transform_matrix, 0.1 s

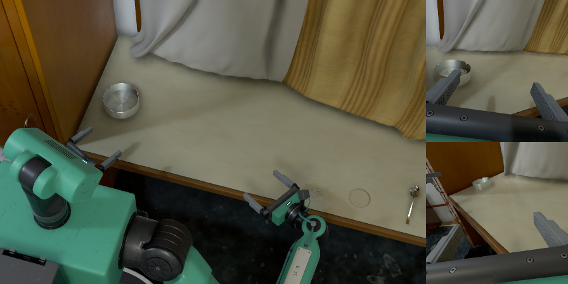R 437 -430 118, 54 82 -18, 83 -56 -5, 110. L 430 53 148, 88 -44 -14, -45 -89 2, 110. Camera -439 -434 1819, 50 9 -86, 25 -97 4
right matrix: 0.143 0.826 0.545 0.437 0.124 -0.561 0.819 -0.430 0.982 -0.050 -0.182 0.118; gripper: 0.110
left matrix: 0.134 -0.446 0.885 0.430 -0.047 -0.895 -0.444 0.053 0.990 0.018 -0.140 0.148; gripper: 0.110

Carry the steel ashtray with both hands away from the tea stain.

right matrix: 0.142 0.826 0.545 0.437 0.124 -0.561 0.818 -0.430 0.982 -0.049 -0.182 0.118
left matrix: 0.150 -0.415 0.897 0.428 -0.079 -0.910 -0.407 0.062 0.986 -0.010 -0.169 0.139
